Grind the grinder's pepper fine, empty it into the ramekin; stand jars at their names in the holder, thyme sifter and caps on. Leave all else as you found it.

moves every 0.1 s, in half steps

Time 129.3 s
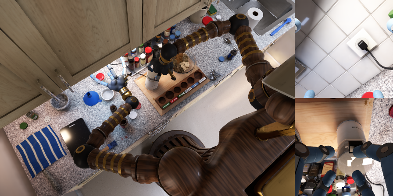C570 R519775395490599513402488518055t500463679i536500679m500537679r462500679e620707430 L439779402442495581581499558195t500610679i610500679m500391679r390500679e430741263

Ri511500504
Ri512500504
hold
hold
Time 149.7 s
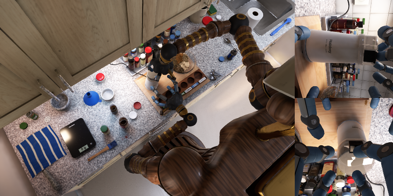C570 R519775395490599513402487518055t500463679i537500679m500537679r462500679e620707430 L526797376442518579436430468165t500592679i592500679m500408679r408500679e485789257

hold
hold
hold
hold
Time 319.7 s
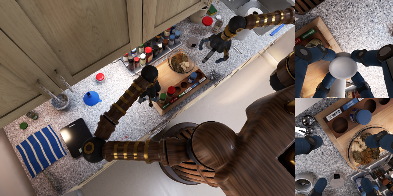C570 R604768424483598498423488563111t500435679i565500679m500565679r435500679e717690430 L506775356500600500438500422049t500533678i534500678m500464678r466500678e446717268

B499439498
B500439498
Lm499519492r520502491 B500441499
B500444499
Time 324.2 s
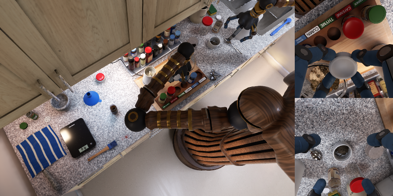C570 R649769467479598501426484565118t500430679i569500679m500569679r431500679e767692456 L547775387500600500437500422049t500533678i534500678m501464678r467500678e489717301

R510510552506516502500e504508495
R504526556504510502500e494510504
R498540562500506500500
R494550565
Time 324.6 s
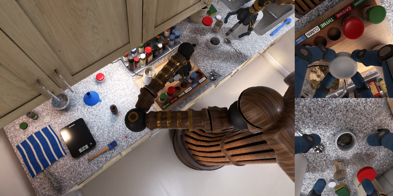C570 R650774480478598504432482571118t500430679i569500679m500569679r431500679e767695456 L547775387500600500437500422049t500533678i534500678m501464678r467500678e489717301

R492558564501500498500
R492560564501500498500
R491560561499498497500e461530525 Li480499491m499518492r519502491
R491560561499498497500e459526526
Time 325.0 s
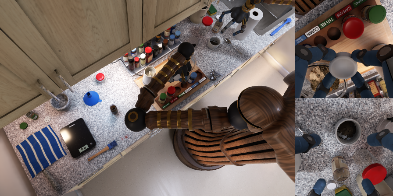C570 R649788495480598502431484571118t500430679i570500679m500569679r431500679e761702460 L547775387500600500437500422049t500533678i534500678m500464678r467500678e489717301

R489562561499498497500e454530526
R490564559499498497500e452532525
R490558554499496497500
R493550547
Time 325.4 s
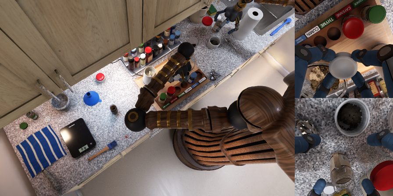C570 R646802508482598499429487570118t500430679i570500679m500569679r431500679e751708465 L547775387500600500437500422049t500533678i534500678m500464678r467501678e489717301

R495534533501498498500
R497520518 Lt500487494i480501491r520500491
R499508508503500499500
hold
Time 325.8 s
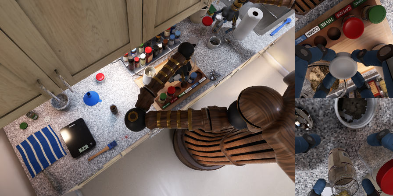C570 R646807514482598499429488569118t500430679i570500679m500569679r431500679e747712466 L547775387500600500437500422049t500533678i534500678m500464678r467501678e489717301

hold
hold
hold
hold
R499496497
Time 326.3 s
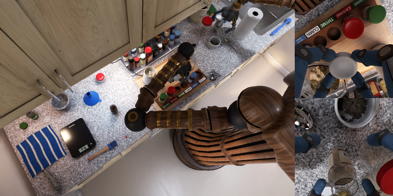C570 R646807514483598500429488569118t500430679i570500679m500569679r431500679e747712466 L547775387500600500437500422049t500533678i534500678m500464678r467501678e489717301

R497496497
hold
hold
hold
R501502503
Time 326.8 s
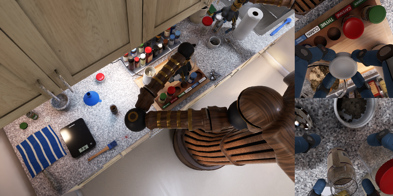C570 R645807514483598500429488569118t500430679i570500679m500569679r431500679e747711467 L547775387500600500437500422049t500533678i534500678m500464678r467501678e489717301

R501508507
R502518516
R501524522
R501524524
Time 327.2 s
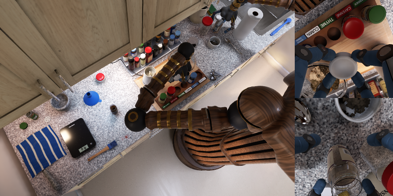C570 R646812518483598499428488569118t500430679i570500679m500569679r431500679e745714467 L547775387500600500437500422049t500533678i534500678m500464678r467501678e489717301

R501520522
R501512513e484504506
R499506506e486500507
hold
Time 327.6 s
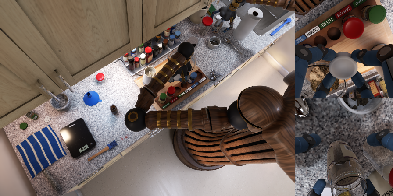C570 R646815522482598499429488569118t500430679i570500679m500569679r431500679e743715468 L547775387500600500437500422049t500533678i534500678m500464678r467501678e489717301

hold
Rt500503500i497500500m500497500r503500500
Rt500505500i495500500m500495500r505500500
Rt500505500i495500500
Rt500505500i495500500m500495500r505500500 Li480502490m501518492
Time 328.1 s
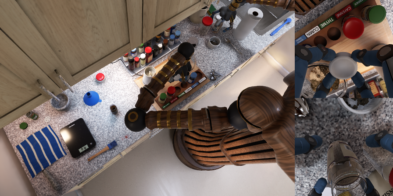C570 R646815522483598500429488569110t500435679i566500679m500565679r435500679e743715468 L547775387500600500437500422049t500533678i534500678m500464678r467501678e489717301

Rt500505500i495500500m500495500r505500500
Rt500505500i495500500m500495500r505500500
Rt500505500i495500500m500495500r505500500
Rt500505500i495500500m500495500r505500500
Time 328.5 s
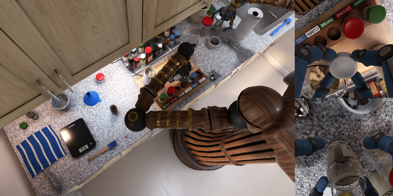C570 R646815522483598500429488569099t500441679i560500679m500560679r440500679e743715468 L547775387500600500437500422049t500533678i534501678m501464678r467500678e489717301

Rt500505500i495500500m500495500r505500500
Rt500505500i495500500m500495500r506500500
Rt500505500i495500500m500495500r506500500
Rt500505500i495500500m500495500r506500500
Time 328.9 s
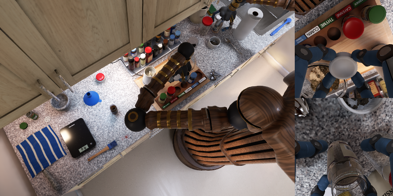C570 R646815522483598500429488569087t500447679i554500679m500554679r447500679e743715468 L547775387500600500437500422049t500533678i534501678m501464678r467500678e489717301

Rt500505500i495500500m500495500r506500500
Rt500505500i495500500m500495500r506500500 Li480500491m499518492r519501491
Rt500505500i495500500m500495500r506500500
Rt500505500i495500500m500495500r506500500
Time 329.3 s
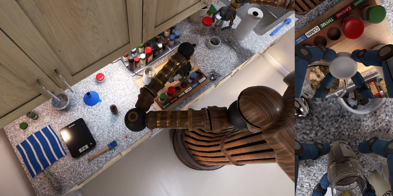C570 R646815522483598500429488569076t500453679i549500679m500548679r453500679e743715468 L547775387500600500437500422049t500533678i534501678m501464678r467500678e489717301

Rt500505500i495500500m500495500r506500500
Rt500505500i495500500m500495500r506500500
Rt500505500i495500500m500495500r506500500
Rt500505500i495500500m500495500r506500500
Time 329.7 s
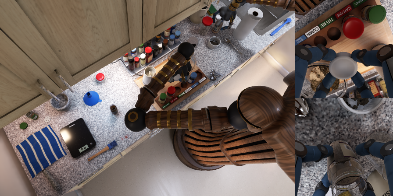C570 R646815522483598500429488569063t500459679i543500679m500543679r460500679e743715468 L547775387500600500437500422049t500533678i534500678m500464678r467500678e489717301

Rt500505500i495500500m500495500r506500500
Rt500505500i495500500m500495500r506499499
Rt500501500i499500500m500499500r502499499
Rt500506497i491500496m500490496r511499495
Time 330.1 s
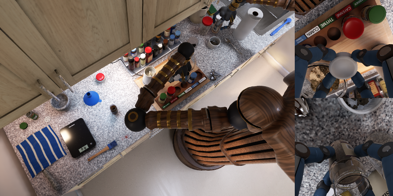C570 R646815522483598500429488569056t500463679i539500679m500539679r464500680e743715468 L547775387500600500437500422049t500533678i534500678m500464678r467500678e489717301

Rt500512494i482500492m500482492r519500491
Rt500517492i476500489m500476489r525500488
hold
hold
R501492498t500515493m500478490
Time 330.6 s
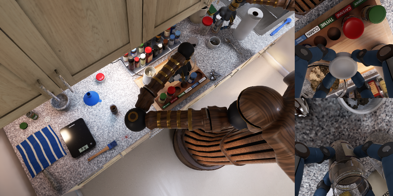C570 R646815522483598499429488569052t500465678i538500678m500537678r466500679e743715468 L547775387500600500437500422049t500533678i534500678m500464678r467500678e489717301

R502484496
R502472490
R504462480
R508454462
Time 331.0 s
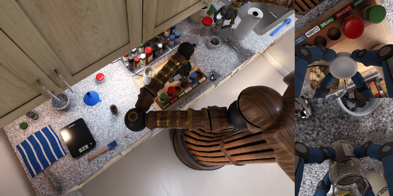C570 R646810520483598500429488569052t500465678i538500678m500537678r466500679e745713467 L547775387500600500437500422049t500533678i534500678m500464678r467500678e489717301

R510450441e530472491
R506452424500502500500e531472489
R499454415e526478489
R486460409e516484494
